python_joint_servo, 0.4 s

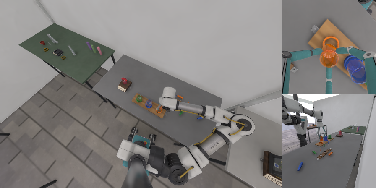R joints 119 40 -101 135 103 -81 2, 441 -72 97, 1 0 -100, 0 100 0, 38, tips 0 -25 199, 22 13 199, -22 13 200. Torso joints 261. Base. Camera 137 13 942, 40 14 -91, 33 -95 0
arm.servo_j([2.069, 0.693, -1.768, 2.352, 1.804, -1.411, 0.042])
arm.gripper.move(0.038)
arm.move_thumb(0.000, -0.025, 0.199)
arm.move_index(0.022, 0.013, 0.199)
arm.move_middle(-0.022, 0.013, 0.200)
torso.move(0.261)
base.move(0.000, 0.000, 0.000)

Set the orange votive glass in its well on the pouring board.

arm.servo_j([2.034, 0.694, -1.793, 2.386, 1.757, -1.387, 0.075])
arm.gripper.move(0.024)
arm.move_thumb(0.000, -0.015, 0.196)
arm.move_index(0.007, 0.005, 0.194)
arm.move_middle(-0.008, 0.004, 0.195)
torso.move(0.263)
